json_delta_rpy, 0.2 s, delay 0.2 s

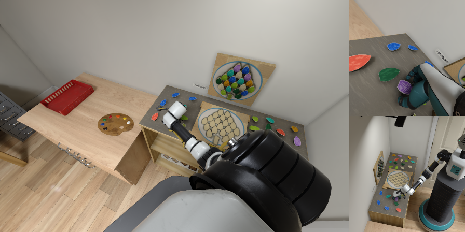R 471 -426 15, 0 0 -100, 68 -73 0, 34, tips 15 13 125, 15 81 125, 6 44 75, -10 40 66, -22 39 60. Base. Head -40 52. Camera 48 -53 746, 47 -39 -79, -64 -77 0

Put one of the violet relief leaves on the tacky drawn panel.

{"arm": {"grip": 0.18, "thumb": {"thumb_x": -0.2, "thumb_y": 11.9, "thumb_z": 0.0}, "index": {"index_x": -0.2, "index_y": -11.3, "index_z": -0.1}}}
